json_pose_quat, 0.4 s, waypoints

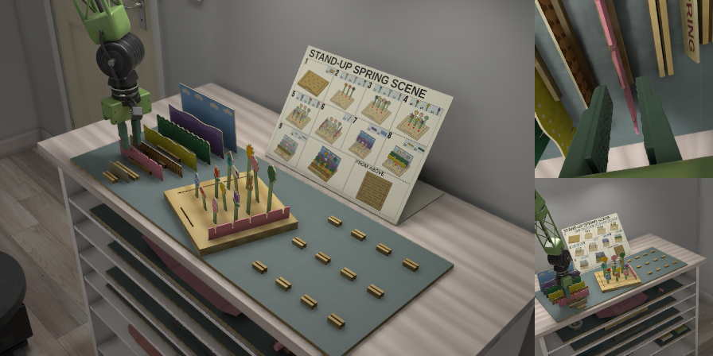R 726 58 50, 0 0 -100, -48 -87 0, 24. Base. Camera 1442 -1122 806, -25 81 -53, 95 30 1
{"arm": {"position": [0.726, 0.058, 0.050], "rotation": [0.002, 0.968, -0.250, -0.001], "gripper": 0.024}, "base": [0.000, 0.000, 0.000]}

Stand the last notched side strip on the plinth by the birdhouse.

{"arm": {"position": [0.726, 0.059, 0.023], "rotation": [0.002, 0.968, -0.250, 0.000]}}
